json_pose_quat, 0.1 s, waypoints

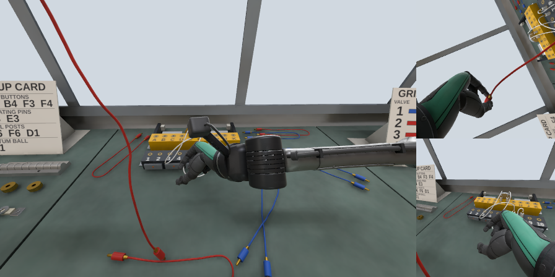R 445 49 146, 0 66 -75, 100 1 1, 18, tips 15 24 124, 15 69 126, 6 44 74, -10 40 66, -22 39 59. L 455 203 527, 72 61 -34, -64 76 0, 4, tips 16 -32 124, 16 -58 126, 7 -45 64, -10 -43 57, -22 -42 52. Base. Camera 191 -4 429, 81 -4 -58, -4 -100 1
{"right": {"position": [0.445, 0.049, 0.146], "rotation": [0.250, -0.658, -0.663, -0.253], "gripper": 0.018, "thumb": [0.015, 0.024, 0.124], "index": [0.015, 0.069, 0.126], "middle": [0.006, 0.044, 0.074], "ring": [-0.010, 0.040, 0.066], "little": [-0.022, 0.039, 0.059]}, "left": {"position": [0.455, 0.203, 0.527], "rotation": [0.540, -0.281, 0.769, 0.197], "gripper": 0.004, "thumb": [0.016, -0.032, 0.124], "index": [0.016, -0.058, 0.126], "middle": [0.007, -0.045, 0.064], "ring": [-0.010, -0.043, 0.057], "little": [-0.022, -0.042, 0.052]}, "base": [0.000, 0.000, 0.000]}

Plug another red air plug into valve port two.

{"right": {"thumb": [0.015, 0.023, 0.124], "index": [0.015, 0.070, 0.126], "little": [-0.021, 0.040, 0.059]}, "left": {"rotation": [0.542, -0.282, 0.767, 0.195], "gripper": 0.001, "thumb": [0.017, -0.039, 0.122], "index": [0.017, -0.050, 0.123], "middle": [0.006, -0.045, 0.065], "ring": [-0.011, -0.043, 0.057], "little": [-0.022, -0.042, 0.051]}}
